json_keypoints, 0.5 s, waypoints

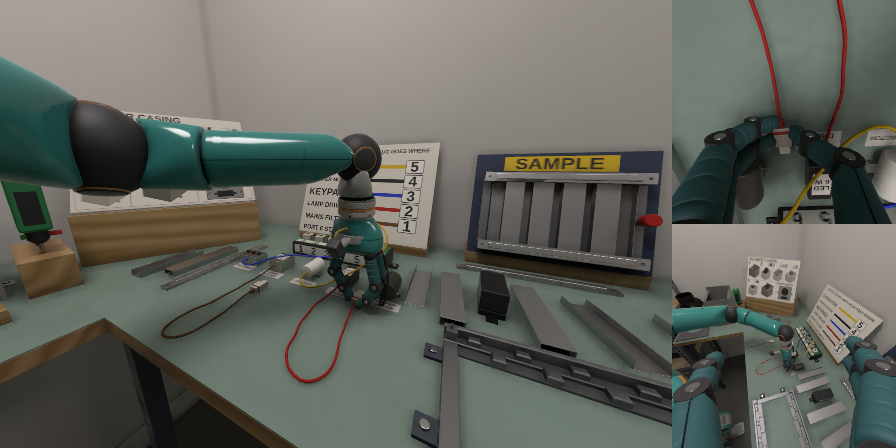R 422 -105 486, 28 86 -43, 96 -28 7, 126, tips 0 -75 146, 12 74 147, -12 74 147. L 530 167 18, 4 0 -100, 11 99 1, 10, tips 0 13 145, 12 -13 146, -12 -15 147. Base. Head 26 14. Camera 192 41 240, 87 43 -25, 44 -90 0
{"right": {"points": [388.0, -208.2, 536.9, 351.9, -84.7, 480.7, 491.8, -125.7, 490.5], "thumb": [0.0, -74.9, 145.6], "index": [11.5, 73.6, 146.7], "middle": [-11.5, 73.6, 146.7]}, "left": {"points": [525.1, 166.7, 137.7, 531.4, 182.0, 17.9, 528.2, 152.4, 17.6], "thumb": [0.0, 13.1, 145.3], "index": [11.5, -12.6, 146.3], "middle": [-11.5, -14.9, 146.9]}, "base": [0.0, 0.0, 0.000], "head": [0.455, 0.249]}

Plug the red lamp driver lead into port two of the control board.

{"right": {"points": [388.2, -208.2, 536.9, 352.0, -84.7, 480.6, 491.9, -125.7, 490.4]}, "left": {"points": [524.8, 166.8, 149.5, 530.5, 177.2, 29.6, 528.4, 157.3, 29.5], "thumb": [0.0, -3.2, 137.8], "index": [11.5, -1.1, 141.7], "middle": [-11.5, -0.8, 141.8]}, "base": [-0.1, -0.1, 0.000], "head": [0.454, 0.246]}
